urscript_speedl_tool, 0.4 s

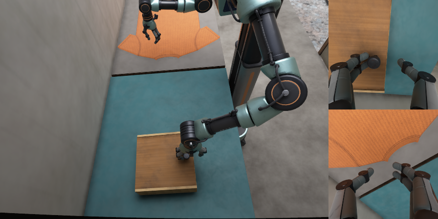R -189 861 1069, 0 100 0, 84 0 -54, 42, tips 0 -30 146, 12 29 147, -12 29 147. L 4 894 302, 0 100 0, 100 0 3, 65, tips 0 41 146, 12 -40 147, -12 -40 147. Base. Camera 1013, -11 85 52, 99 13 0

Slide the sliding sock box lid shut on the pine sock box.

speedl(in_tool([0.000, 0.000, 0.000, 0.00, 0.00, 0.00]), a=5) # right
rq_move(171) # right
set_thumb([0.000, 0.000, 0.000]) # right
set_index([0.000, 0.000, 0.000]) # right
set_middle([0.000, 0.000, 0.000]) # right
speedl(in_tool([0.000, 0.007, 0.001, 0.00, 0.00, 0.00]), a=5) # left
rq_move(127) # left
set_thumb([0.000, 0.000, 0.000]) # left
set_index([0.000, 0.000, 0.000]) # left
set_middle([0.000, 0.003, -0.002]) # left
set_base([0.000, 0.000, 0.000])
